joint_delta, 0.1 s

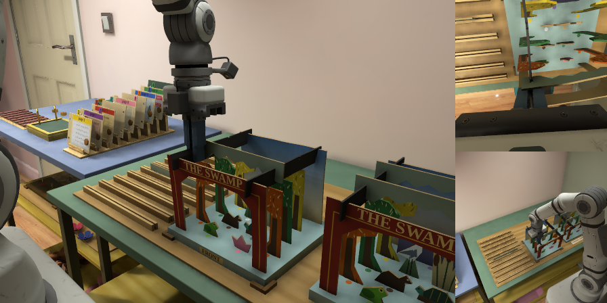R joints -14 15 123 -5 47 16, 445 83 169, -7 -9 -99, 4 -100 9, 5. Torso joints 475. Base. Camera 21 -421 411, 67 66 -34, 70 -71 -1

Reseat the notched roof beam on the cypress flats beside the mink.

R501502497500501499501
